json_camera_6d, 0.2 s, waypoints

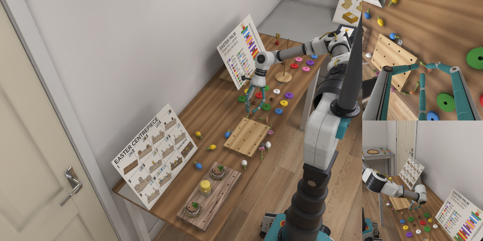R 379 -57 1910, -19 91 37, 57 -21 80, 24, tips 0 -19 200, 16 9 200, -16 9 199. Base. Camera 1388, -10 -70 -70
{"arm": {"position": [0.379, -0.057, 1.910], "rotation": [-0.802, -0.360, 0.477, 0.568, -0.207, 0.797], "gripper": 0.024, "thumb": [0.000, -0.019, 0.200], "index": [0.016, 0.009, 0.200], "middle": [-0.016, 0.009, 0.199]}, "base": [0.000, 0.000, 0.000]}

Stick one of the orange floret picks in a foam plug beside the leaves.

{"arm": {"position": [0.372, -0.040, 1.919], "rotation": [-0.807, -0.355, 0.471, 0.560, -0.210, 0.801], "gripper": 0.024, "thumb": [0.000, -0.019, 0.200], "index": [0.016, 0.009, 0.200], "middle": [-0.016, 0.009, 0.200]}, "base": [0.000, 0.000, 0.000]}
